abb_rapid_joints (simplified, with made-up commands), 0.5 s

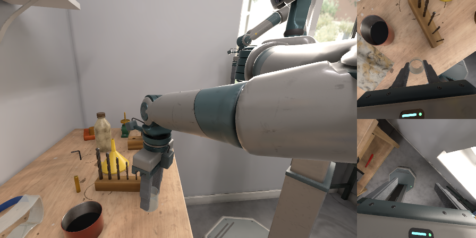R joints -15 146 27 139 -48 53 -123, 369 -241 325, 0 0 -100, 0 -100 0, 128. L joints 94 133 -113 138 -111 73 -145, 155 577 56, 10 5 -99, 45 -89 0, 47. Torso joints 787. Base. Camera -157 773 407, 70 -65 -30, -67 -74 4
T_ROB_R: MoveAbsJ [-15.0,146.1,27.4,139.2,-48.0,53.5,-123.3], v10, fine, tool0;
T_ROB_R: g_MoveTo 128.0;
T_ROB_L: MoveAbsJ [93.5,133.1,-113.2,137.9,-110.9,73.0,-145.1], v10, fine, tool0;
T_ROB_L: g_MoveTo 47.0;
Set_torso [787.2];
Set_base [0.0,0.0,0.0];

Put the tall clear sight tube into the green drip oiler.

T_ROB_R: MoveAbsJ [-15.0,146.1,27.4,139.1,-47.9,53.6,-123.4], v10, fine, tool0;
T_ROB_L: MoveAbsJ [92.0,121.6,-90.5,141.1,-94.2,87.1,-136.1], v300, fine, tool0;
T_ROB_L: g_MoveTo 42.1;
Set_base [0.1,0.0,0.0];
